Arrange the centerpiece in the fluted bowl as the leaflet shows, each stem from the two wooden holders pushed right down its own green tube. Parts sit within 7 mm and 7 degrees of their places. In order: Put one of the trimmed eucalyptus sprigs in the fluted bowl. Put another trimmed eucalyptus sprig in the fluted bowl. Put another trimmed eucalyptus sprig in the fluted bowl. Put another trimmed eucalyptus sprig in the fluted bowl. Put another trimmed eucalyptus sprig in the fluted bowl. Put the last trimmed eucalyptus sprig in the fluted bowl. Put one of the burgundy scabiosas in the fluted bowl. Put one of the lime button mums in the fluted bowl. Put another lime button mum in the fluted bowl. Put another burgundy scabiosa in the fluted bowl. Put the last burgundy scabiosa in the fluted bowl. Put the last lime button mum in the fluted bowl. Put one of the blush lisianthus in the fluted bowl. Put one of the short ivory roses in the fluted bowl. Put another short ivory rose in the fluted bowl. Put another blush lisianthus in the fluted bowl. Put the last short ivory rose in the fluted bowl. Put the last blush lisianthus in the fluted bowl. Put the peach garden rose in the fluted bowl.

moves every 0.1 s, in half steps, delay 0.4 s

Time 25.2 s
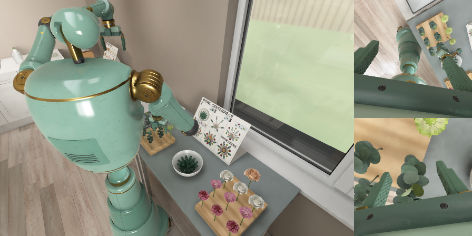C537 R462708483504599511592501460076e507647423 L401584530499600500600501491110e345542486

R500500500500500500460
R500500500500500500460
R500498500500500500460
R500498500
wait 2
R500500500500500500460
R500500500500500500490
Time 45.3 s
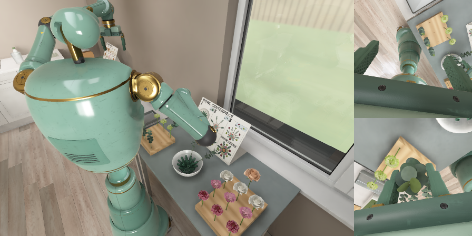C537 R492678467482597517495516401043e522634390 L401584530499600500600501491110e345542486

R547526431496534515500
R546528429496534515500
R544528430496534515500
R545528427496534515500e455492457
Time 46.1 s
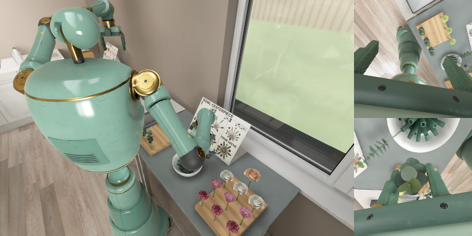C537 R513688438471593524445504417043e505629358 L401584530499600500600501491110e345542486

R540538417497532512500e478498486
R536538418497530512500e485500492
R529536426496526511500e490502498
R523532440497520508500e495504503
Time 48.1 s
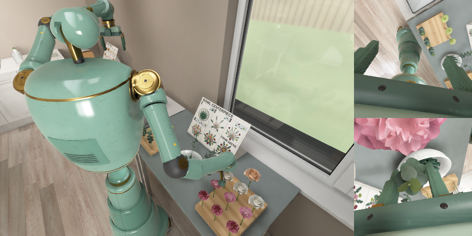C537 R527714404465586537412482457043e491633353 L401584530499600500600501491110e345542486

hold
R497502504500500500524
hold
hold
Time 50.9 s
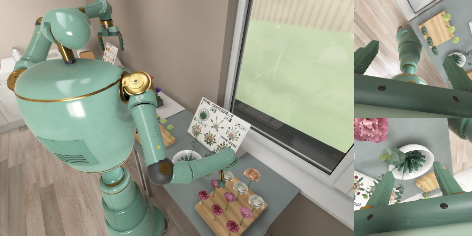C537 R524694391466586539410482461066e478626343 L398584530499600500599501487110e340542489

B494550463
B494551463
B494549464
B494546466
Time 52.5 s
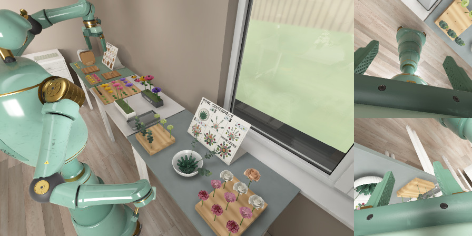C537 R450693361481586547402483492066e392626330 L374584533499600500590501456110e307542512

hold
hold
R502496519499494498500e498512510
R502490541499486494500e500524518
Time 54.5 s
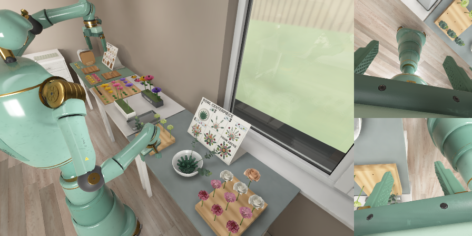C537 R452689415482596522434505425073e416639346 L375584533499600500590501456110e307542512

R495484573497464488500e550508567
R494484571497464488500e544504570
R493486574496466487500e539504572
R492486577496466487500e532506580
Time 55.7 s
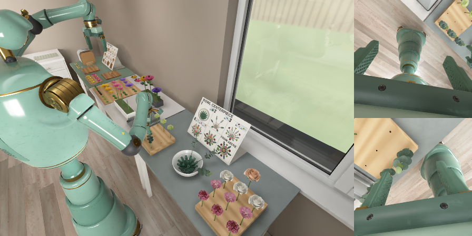C537 R448684463502600504509504400077e441643389 L375584533499600500590501456110e307542512

R497570499501484493500
R501554497501494497500
R501532497
hold
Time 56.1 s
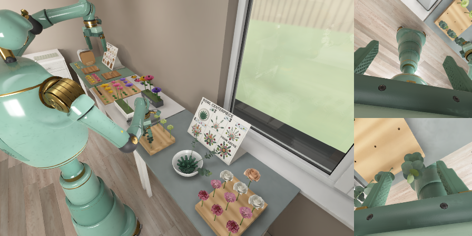C537 R446700470510600502533498405077e435648397 L375584533499600500590501456110e307542512

hold
hold
hold
hold
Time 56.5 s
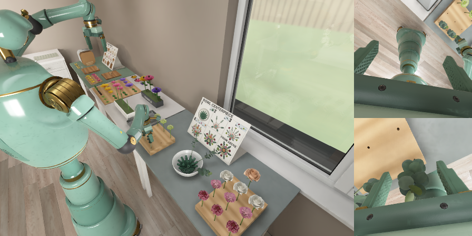C537 R446709470512599502537498407077e433649397 L375584533499600500590501456110e307542512

R499500498500500500460
R499500498500500500460
R498500501500500500460
R498498501500500500460
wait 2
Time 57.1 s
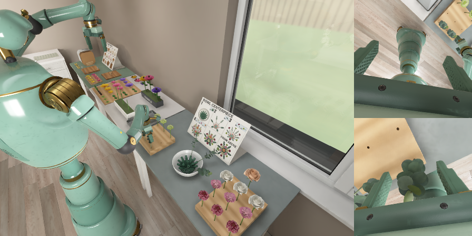C537 R446709470512599502537498407072e433649397 L375584533499600500590501456110e307542512

R500484500
R500456500
R501434502497496499500
R501428506489492496500
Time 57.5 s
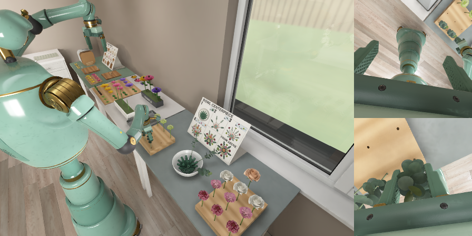C537 R446709470512599502537498407039e433649397 L375584533499600500590501456110e307542512

R505436511480486494500
R513448514474482492500
R525462515471478490500
R536480514470478488500
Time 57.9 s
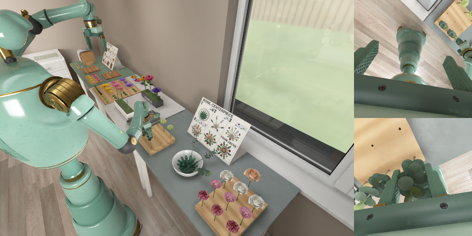C537 R446701470512599502538498408039e434648397 L375584533499600500590501456110e307542512

R545494510470480488500
R546504504472480487500
R547510500472478487500
R546514498472478487500
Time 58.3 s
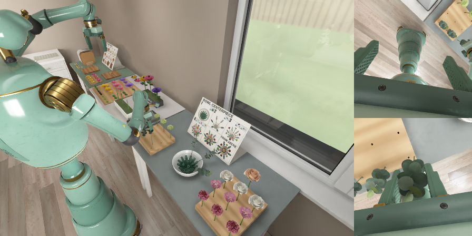C537 R449690473518598487549480415039e437645409 L375584533499600500590501456110e307542512

R545518496473480484500
R545522496474480483500
R544524495474480483500
R546528494474480483500
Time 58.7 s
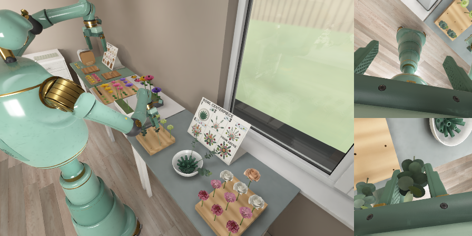C537 R459690474530590469558457431039e438641419 L375584533499600501590501456110e307542512

R548536493477484484500
R548546490486488489500
R543550488493492495500
R531548485
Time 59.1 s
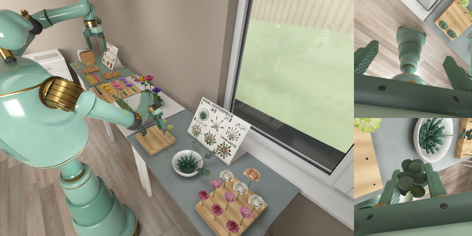C537 R468695473545578456561438451039e437638427 L375584533499600501590501456110e307542512

R516536488
R506518495
hold
hold
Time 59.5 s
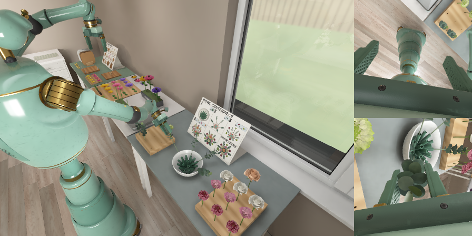C537 R479704471555568451559427465039e434634435 L375584533499600500590501456110e307542512

R499500498
R500504496
R505508491
R510516484
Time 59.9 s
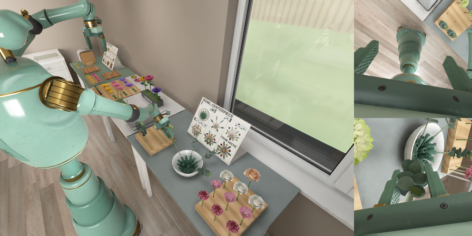C537 R481709470555568452559427465039e433634437 L375584533499600500590501456110e307542512

R517524474
R519530471
R519530471
R513522481
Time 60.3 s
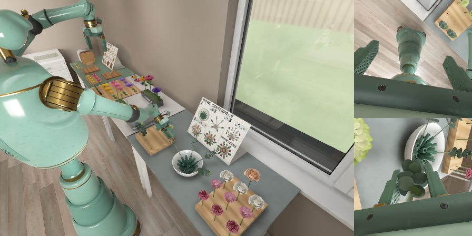C537 R481709469555568452559427465039e433634436 L375584533499600500590501456110e307542512

R506510490
hold
hold
hold
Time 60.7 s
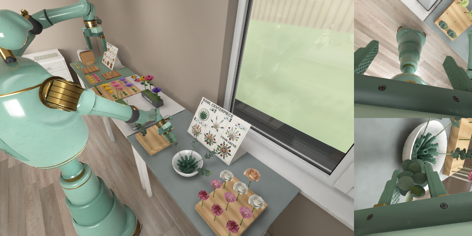C537 R485716463555568451559427466039e432635436 L375584533499600500590501456110e307542512

R501502497500500500527
hold
hold
hold
R492490511501498502500
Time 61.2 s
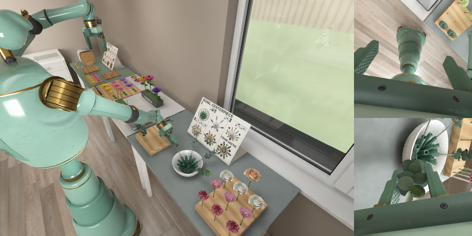C537 R486717462555568452560427466039e432635436 L375584533499600500590501456110e307542512

R477476526502496504500
R461466530505492506500
R447464523509486514500e541510436
R439464511511482519500e541508427
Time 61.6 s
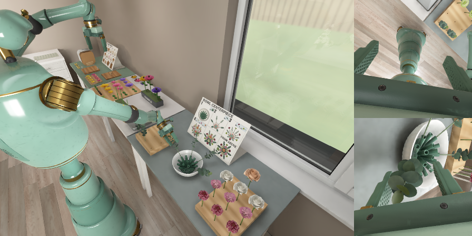C537 R486717462555568452560427466066e432635437 L375584533499600500590501456110e307542512

R431466504513480523500e534508426
R427468500516480524503e526508430
R425472496516480524500e523504436
R425476496516482524504
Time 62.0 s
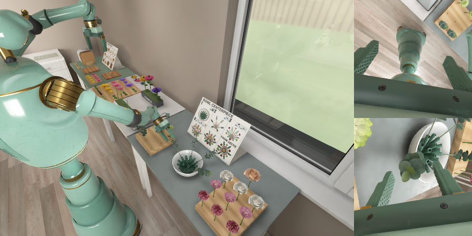C537 R480712467554572456564431466066e437637428 L375584533499600500590501456110e307542512

R426478498515482526500
R423478501516484528503
R421480507517486527500
R421484516517486527500
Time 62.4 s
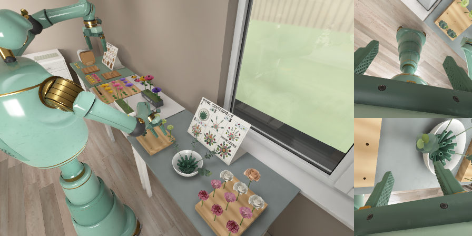C537 R463704468546585475580448471069e444638413 L375584533499600500590501456110e307542512

R423488530516486528500
R432496548516488530500
R451508565518490529500
R470518572517492525500
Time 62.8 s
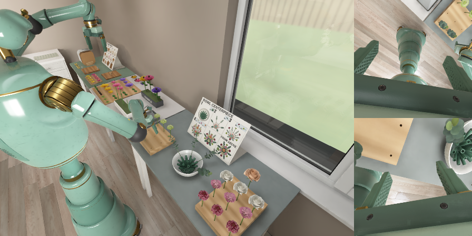C537 R447700469531595491592468476076e446638404 L375584533499600500590501456110e307542512

R487528561514494520500
R496534542510496515500
R499540521506498508500
R501536506
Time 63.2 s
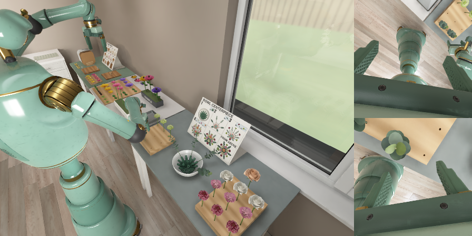C537 R433699478511599505598490483076e444640405 L375584533499600500590501456110e307542512

R502522499
hold
hold
hold
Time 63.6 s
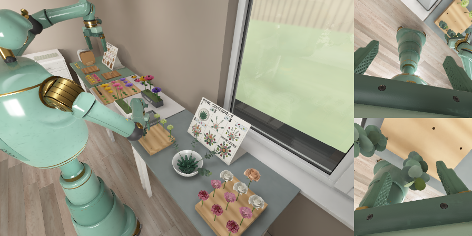C537 R431705488499599512599502486076e440642410 L375584533499600500590501456110e307542512

R499500498500500500460
R499500498500500500460
R500500500500500500460
R500498500500500500490
R500488500500500500490
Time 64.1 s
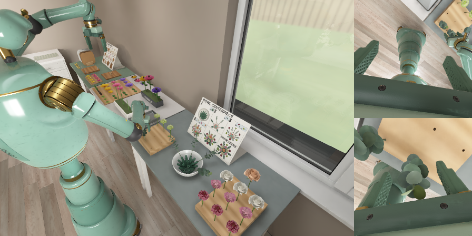C537 R432709488499599513599503486076e440642410 L375584533499600500590501456110e307542512

R500464500500500500490
R498440501499498498500
R498428496499496494500
R498430486498494490500
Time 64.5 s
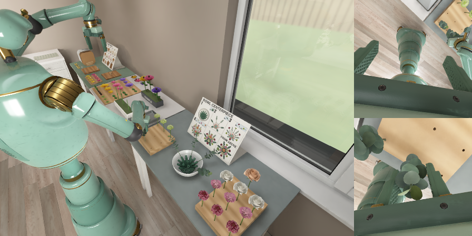C537 R431709488499599512599503486044e440642410 L375584533499600500590501456110e307542512

R502444468497492484500
R510460447496488478500
R519478429493484472500
R527490421493484470500
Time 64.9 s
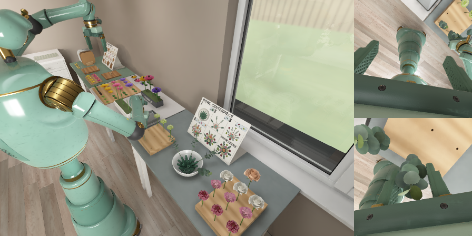C537 R431698488501599513599500487044e443640410 L375584533499600500590501456110e307542512

R530498419494484469500
R532504423496482469500
R535508424493482468500
R535510426494482469500
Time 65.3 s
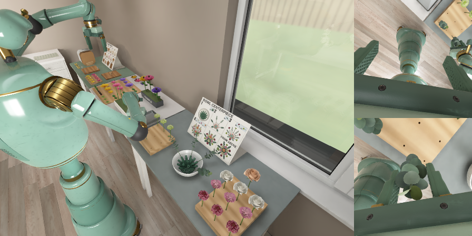C537 R433689478515598511599485495044e448636403 L375584533499600500590501456110e307542512

R538514426497482470500
R540518426497482470500
R542522425496482469500
R543528427497482470500
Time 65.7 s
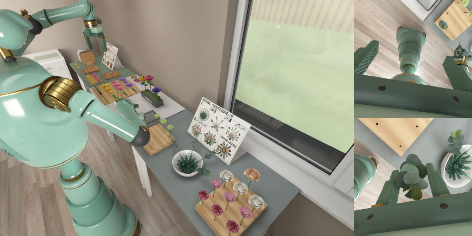C537 R439689463534594511594466507044e452632391 L375584533499600500590501456110e307542512

R546534429498480472500
R547540436497482475500
R543546451498486481500
R537546467498490487500
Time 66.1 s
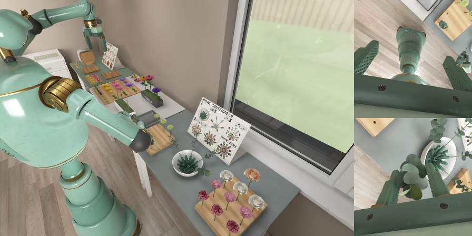C537 R449693445554583515580444522044e455626378 L375584533499600500590501456110e307542512

R528542484
R518534496
R509518500
hold
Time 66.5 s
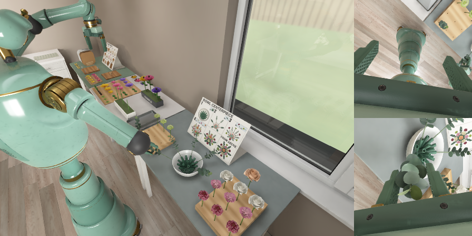C537 R458702432566572522565431533044e456621371 L375584533499600500590501456110e307542512

hold
hold
hold
R505504502
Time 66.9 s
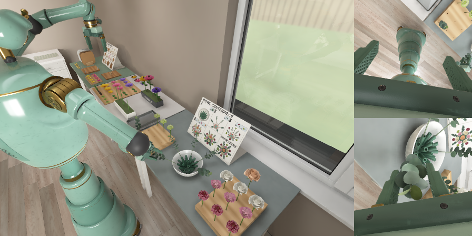C537 R463709430567571523562430535044e455623371 L375584533499600500590501456110e307542512

R512510503
R523520502
R532528502
R533530504
R530526503e502504514
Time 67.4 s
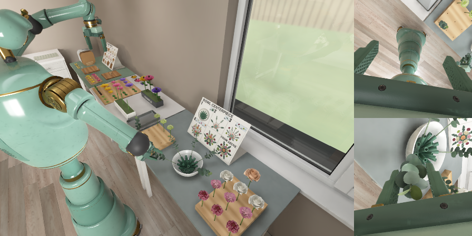C537 R463709430567571523563430535044e455623371 L375584533499600500590501456110e307542512

R519516502
hold
hold
hold
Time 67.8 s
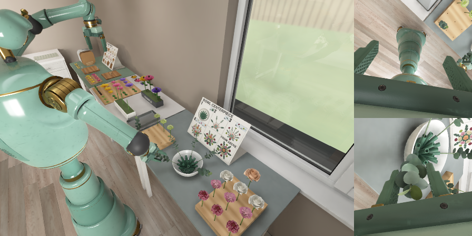C537 R469715431567571523562430535044e455624373 L375584533499600500590501456110e307542512

R502502499500500500523
hold
hold
hold
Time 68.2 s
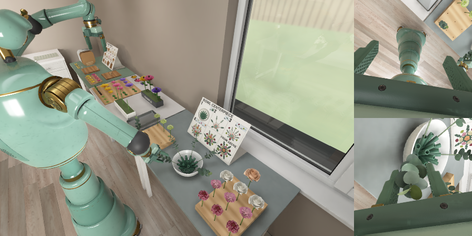C537 R471717431567571523562430535044e455624374 L375584533499600500590501456110e307542512

R493494499
R475482499501502502500
R454470502501506506500
R433464518504514513500
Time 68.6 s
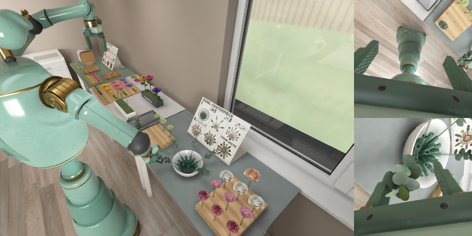C537 R472717431567571523562430535067e455625374 L375584533499600500590501456110e307542512

R424462536507522519500
R422466550508526521500
R424468559509526523500e482538533
R429472560507526523500e479540539
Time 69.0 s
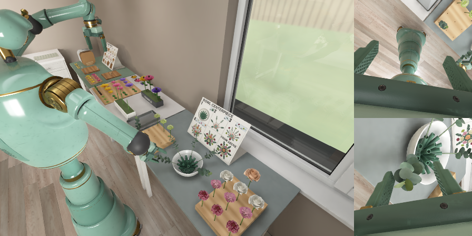C537 R467714431566572522564431533067e455624373 L375584533499600500590501456110e307542512

R434474560507526523503e473542542
R437476563509528523500
R440478564509528523503
R442480565509528523500
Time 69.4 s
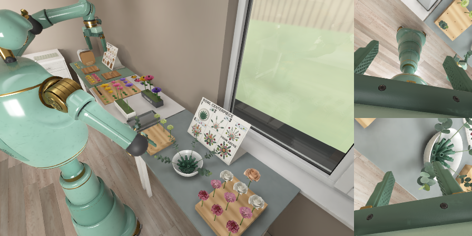C537 R449705443556581515580442514067e452630377 L375584533499600500590501456110e307542512

R444480569509528523504
R445482571509528523500
R449482573509528523500
R453484578509528523500e461518572
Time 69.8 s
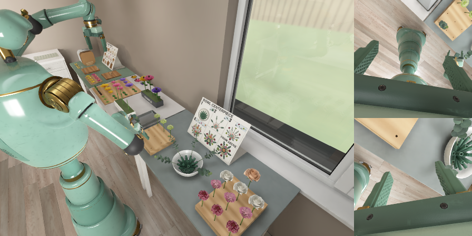C537 R437701455545589510589455496073e445639387 L375584533499600500590501456110e307542512

R456486583508528521500
R461490590508528521500
R468496595508528521500
R482506597508526521500
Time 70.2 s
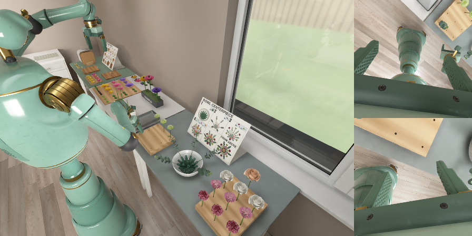C537 R424697472530595507592474471077e436647399 L375584533499600500590501456110e307542512

R497518592507526519500
R510534568507522514500
R519546544507516510500
R514548520505508506500
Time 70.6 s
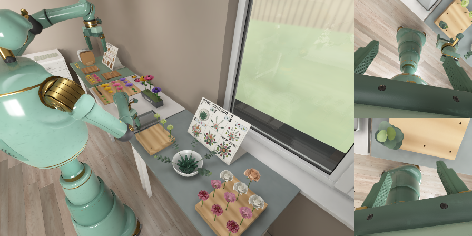C537 R417696492516598507587489451077e427649417 L375584533499600500590501456110e307542512

R507546505
R504530498
hold
hold
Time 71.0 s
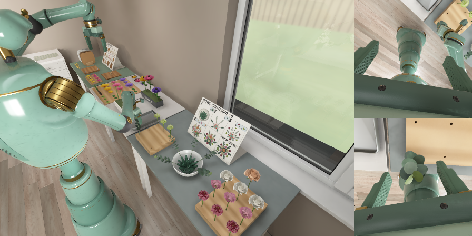C537 R419704505507599508579499439077e423645429 L375584533499600500590501456110e307542512

hold
R502500499500500500460
R500500500500500500460
R500498500500500500460
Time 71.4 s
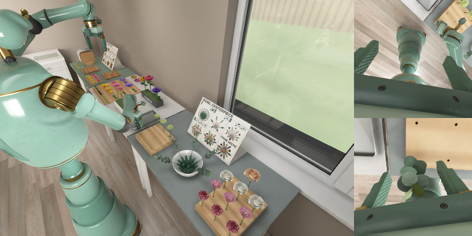C537 R419709506507599509579500439077e422645430 L375584533499600500590501456110e307542512

R499498498502500499460
R499494498502500499490
R500472500500500500490
R502444499500502500490
